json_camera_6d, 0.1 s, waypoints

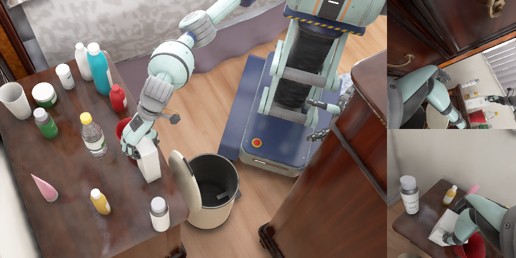R -138 60 1243, 17 50 85, -86 50 -12, 45, tips 15 16 124, 21 76 126, 4 77 125, -13 76 122. L 379 -33 1393, -99 -1 -10, -1 -97 22, 96, tips 15 12 123, 21 -106 124, 4 -106 125, -13 -107 122. Camera 2029, 2 -47 -88
{"right": {"position": [-0.138, 0.060, 1.243], "rotation": [0.487, 0.704, -0.517, -0.856, 0.501, -0.123], "gripper": 0.045, "thumb": [0.015, 0.016, 0.124], "index": [0.021, 0.076, 0.126], "middle": [0.004, 0.077, 0.125], "ring": [-0.013, 0.076, 0.122]}, "left": {"position": [0.379, -0.033, 1.393], "rotation": [0.102, -0.224, -0.969, -0.008, -0.974, 0.225], "gripper": 0.096, "thumb": [0.015, 0.012, 0.123], "index": [0.021, -0.106, 0.124], "middle": [0.004, -0.106, 0.125], "ring": [-0.013, -0.107, 0.122]}}

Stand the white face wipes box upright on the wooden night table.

{"right": {"position": [-0.139, 0.058, 1.242], "rotation": [0.487, 0.705, -0.517, -0.856, 0.502, -0.122], "gripper": 0.027, "thumb": [0.015, 0.024, 0.123], "index": [0.021, 0.071, 0.125], "middle": [0.004, 0.074, 0.124], "ring": [-0.013, 0.075, 0.122]}, "left": {"position": [0.379, -0.033, 1.393], "rotation": [0.105, -0.229, -0.968, -0.014, -0.973, 0.229], "gripper": 0.096, "thumb": [0.015, 0.012, 0.123], "index": [0.021, -0.106, 0.124], "middle": [0.004, -0.106, 0.125], "ring": [-0.013, -0.107, 0.122]}}
